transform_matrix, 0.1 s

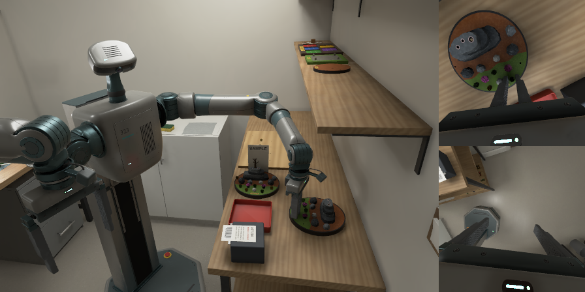R 433 -444 321, 0 0 -100, 0 -100 0, 128. L 689 222 34, -1 0 -100, 3 -100 0, 21. Base. Camera 975 -660 780, -52 73 -44, 83 55 -6
right matrix: 1.000 0.000 -0.002 0.433 0.000 -1.000 0.002 -0.444 -0.002 -0.002 -1.000 0.321; gripper: 0.128
left matrix: 0.999 0.033 -0.005 0.689 0.033 -0.999 0.001 0.222 -0.005 -0.002 -1.000 0.034; gripper: 0.021
base: 0.000 0.000 0.000

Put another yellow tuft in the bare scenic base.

right matrix: 1.000 0.001 -0.001 0.433 0.001 -1.000 0.001 -0.444 -0.001 -0.001 -1.000 0.321
left matrix: 0.999 0.033 -0.004 0.689 0.033 -0.999 0.001 0.222 -0.004 -0.001 -1.000 0.041
